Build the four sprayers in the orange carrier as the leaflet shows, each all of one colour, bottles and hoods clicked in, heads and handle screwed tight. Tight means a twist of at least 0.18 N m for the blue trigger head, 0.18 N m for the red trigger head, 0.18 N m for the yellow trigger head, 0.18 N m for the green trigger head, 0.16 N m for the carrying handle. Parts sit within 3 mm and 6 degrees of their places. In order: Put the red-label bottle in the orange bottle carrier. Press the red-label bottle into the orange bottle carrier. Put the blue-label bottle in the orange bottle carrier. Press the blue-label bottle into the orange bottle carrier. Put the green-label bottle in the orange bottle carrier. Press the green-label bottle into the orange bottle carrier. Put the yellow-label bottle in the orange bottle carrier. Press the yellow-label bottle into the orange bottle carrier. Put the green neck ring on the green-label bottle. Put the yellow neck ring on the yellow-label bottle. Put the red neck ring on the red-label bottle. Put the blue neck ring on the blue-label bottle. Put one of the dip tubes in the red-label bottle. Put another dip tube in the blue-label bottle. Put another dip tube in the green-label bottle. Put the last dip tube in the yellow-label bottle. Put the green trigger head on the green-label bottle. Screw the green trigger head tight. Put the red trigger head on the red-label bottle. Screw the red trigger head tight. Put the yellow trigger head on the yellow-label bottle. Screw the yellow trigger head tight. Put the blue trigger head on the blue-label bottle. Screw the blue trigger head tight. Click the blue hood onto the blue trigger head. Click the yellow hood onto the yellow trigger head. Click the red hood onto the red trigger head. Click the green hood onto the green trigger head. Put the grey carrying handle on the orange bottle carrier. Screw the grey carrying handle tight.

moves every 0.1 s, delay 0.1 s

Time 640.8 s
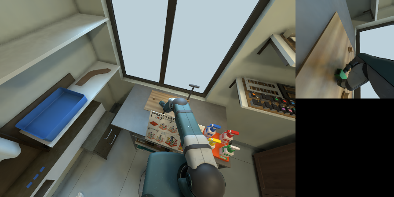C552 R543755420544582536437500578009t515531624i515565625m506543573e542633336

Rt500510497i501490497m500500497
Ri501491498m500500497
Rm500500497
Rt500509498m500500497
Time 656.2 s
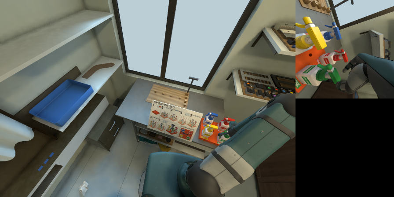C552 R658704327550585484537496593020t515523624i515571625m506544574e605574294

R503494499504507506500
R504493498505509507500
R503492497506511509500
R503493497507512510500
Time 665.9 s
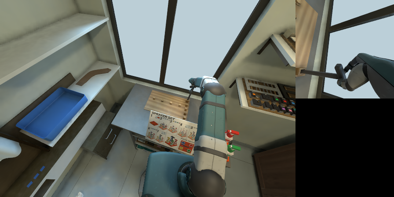C552 R609694436554582519467500594008t515530624i516561625m507545564e571599331

Rt500496500i500504500
Rt500497500
Rt500499500i499504500m500500502
Rt500499500m500500506
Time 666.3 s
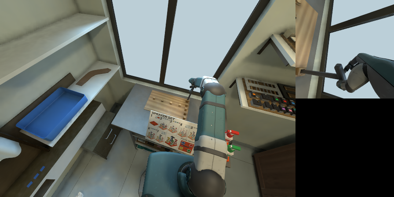C552 R609694436554582519467500594014t515526624i516565625m507544565e571599331

Rm500500506
Rm500500505
Ri500501500m500499503
Rm500500502
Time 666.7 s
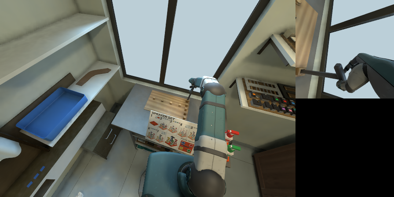C552 R609694436554582518467500594015t515526624i515568625m507544571e571599331

Rm499500502
hold
Rm500500501
hold
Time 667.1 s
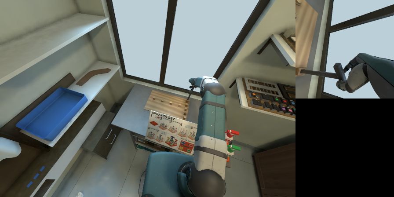C552 R609694436554582518467500594016t515526624i516569625m506543574e571599331

hold
hold
hold
hold
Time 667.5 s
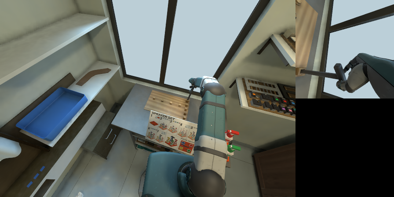C552 R609694436554582518467500594016t515526624i516569625m506543574e571599331

hold
hold
hold
hold
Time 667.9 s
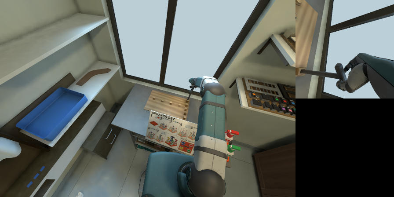C552 R609694436554582518467500594016t515526624i516569625m506543574e571599331

R500499499499503503500
R500499499498506507500
R500498500498508509500
R499499500498509510500
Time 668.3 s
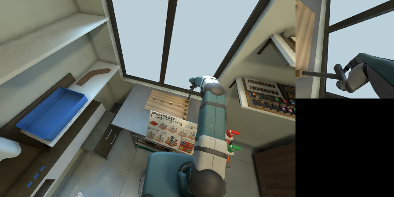C552 R609694436549586514472500596016t515526624i516569625m506543574e571599331

R500498500498508509500
R500499500498507507500
R500499500498504504500
hold
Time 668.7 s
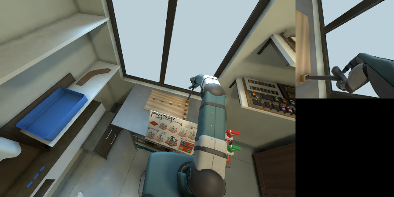C552 R608693436540591507483500599016t515526624i516569625m506543574e571600331

hold
R500500500500500500500t500504500i499495500
hold
Rt500504500i500495500
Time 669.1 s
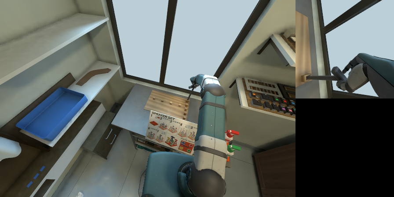C552 R608693436539592506483500599013t515527624i515566626m506543574e571601331

Rt500504500i501494500
hold
Rt500502500i500497499
Rt501509497i501491496m500500498
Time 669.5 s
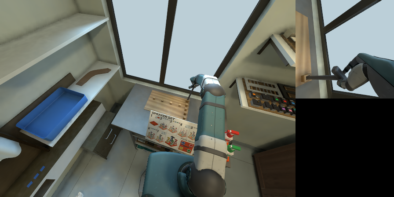C552 R608693436539592506483500599009t515530625i515562626m507543574e571601331

Rt502516495i503485494m500500497
Rt502518494i503484494m500500497
Ri502484494m500500497
Rm500500497
